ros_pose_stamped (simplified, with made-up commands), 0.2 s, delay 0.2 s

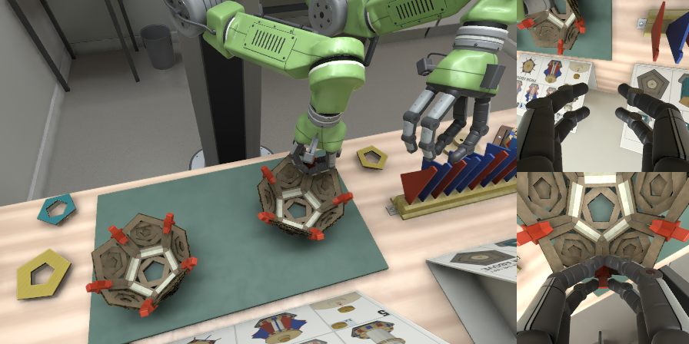R 465 210 99, -6 2 -100, -42 -91 1, 0, tips 18 -5 146, 18 9 146, -18 13 146, -18 -13 146. L 563 371 250, 51 -18 -84, -10 96 -27, 38, tips 19 27 147, 18 -27 146, -18 -26 146, -18 26 146. Base. Camera 858 63 609, -59 4 -80, 6 100 1
right_pose: {position: {x: 0.4646, y: 0.2095, z: 0.0987}, orientation: {x: -0.976, y: 0.213, z: 0.032, w: 0.004}}
right_gripper: {position: 0.0000}
right_thumb: {thumb_x: 0.0184, thumb_y: -0.0050, thumb_z: 0.1460}
right_index: {index_x: 0.0184, index_y: 0.0090, index_z: 0.1460}
right_middle: {middle_x: -0.0184, middle_y: 0.0130, middle_z: 0.1463}
right_ring: {ring_x: -0.0184, ring_y: -0.0131, ring_z: 0.1461}
left_pose: {position: {x: 0.5627, y: 0.3710, z: 0.2496}, orientation: {x: -0.083, y: 0.955, z: -0.119, w: 0.257}}
left_gripper: {position: 0.0378}
left_thumb: {thumb_x: 0.0185, thumb_y: 0.0268, thumb_z: 0.1468}
left_index: {index_x: 0.0184, index_y: -0.0270, index_z: 0.1462}
left_middle: {middle_x: -0.0184, middle_y: -0.0261, middle_z: 0.1462}
left_ring: {ring_x: -0.0184, ring_y: 0.0260, ring_z: 0.1462}
base: {forward: 0.0000, left: 0.0000, turn_left: 0.000}

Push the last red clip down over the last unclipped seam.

right_pose: {position: {x: 0.4644, y: 0.2096, z: 0.0989}, orientation: {x: -0.976, y: 0.213, z: 0.032, w: 0.004}}
right_gripper: {position: 0.0402}
right_thumb: {thumb_x: 0.0184, thumb_y: -0.0283, thumb_z: 0.1467}
right_index: {index_x: 0.0184, index_y: 0.0282, index_z: 0.1466}
right_middle: {middle_x: -0.0184, middle_y: 0.0273, middle_z: 0.1470}
right_ring: {ring_x: -0.0184, ring_y: -0.0275, ring_z: 0.1469}
left_pose: {position: {x: 0.5627, y: 0.3710, z: 0.2497}, orientation: {x: -0.083, y: 0.955, z: -0.119, w: 0.257}}
left_gripper: {position: 0.0380}
left_index: {index_x: 0.0184, index_y: -0.0265, index_z: 0.1462}
left_middle: {middle_x: -0.0184, middle_y: -0.0260, middle_z: 0.1460}
left_ring: {ring_x: -0.0184, ring_y: 0.0260, ring_z: 0.1461}
